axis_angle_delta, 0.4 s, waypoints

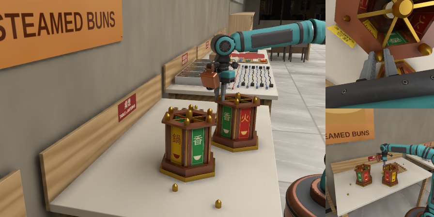R 630 258 216, 0 0 -100, -93 37 0, 17. Camera 417 1602 580, 32 -90 -29, -94 -33 0

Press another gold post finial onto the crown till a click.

position: 0.1 0.0 0.1; rotation: -0.15 0.99 -0.03 0.1; gripper: 3.5
